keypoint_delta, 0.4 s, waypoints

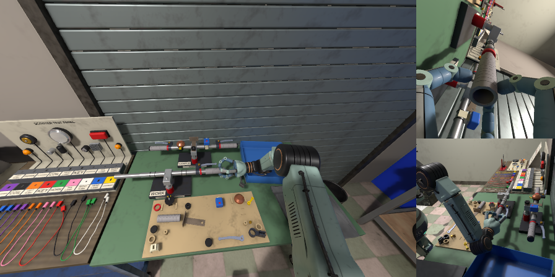R 57 624 478, -100 7 -5, -7 -99 9, 31, tips 0 -29 132, 10 19 127, -14 14 131. Base. Camera 739, 0 64 77, 100 0 0

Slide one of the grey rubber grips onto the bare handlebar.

R515501501500511499499489500t500499500i514496505m490501501 B500500500
